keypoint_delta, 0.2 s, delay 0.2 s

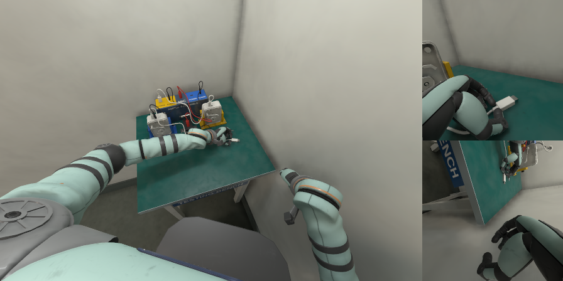R 265 511 180, 52 85 6, -33 14 93, 12, tips 15 22 90, 15 57 92, 5 37 62. L 80 582 417, 63 78 -7, -27 13 -95, 4, tips 18 -26 90, 15 -49 92, 5 -36 62. Base. Head 14 49. Camera 1380, -2 81 58, 100 2 0

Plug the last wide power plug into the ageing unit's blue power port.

R500500501502500496499501504t500500500i500499500m500500500 L500504501501500505499501497t498490495i502511493m500500497 B500500500
